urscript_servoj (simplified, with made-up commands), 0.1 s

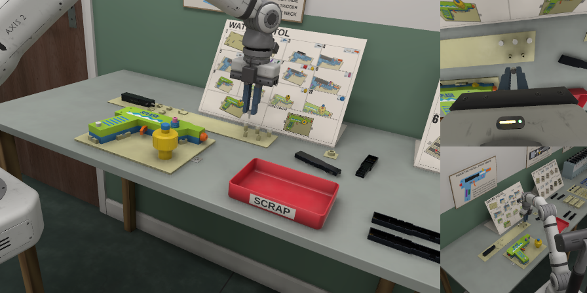R joints 25 41 74 0 66 -33, 639 -275 83, -1 0 -100, 13 -99 -1, 12. Torso joints 384. Base. Camera -129 -692 397, 75 49 -44, 57 -82 8
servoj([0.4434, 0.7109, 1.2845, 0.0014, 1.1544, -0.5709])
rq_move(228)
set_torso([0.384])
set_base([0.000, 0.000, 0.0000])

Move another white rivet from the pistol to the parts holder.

servoj([0.4654, 0.7891, 1.2009, -0.0016, 1.1529, -0.5915])
rq_move(255)
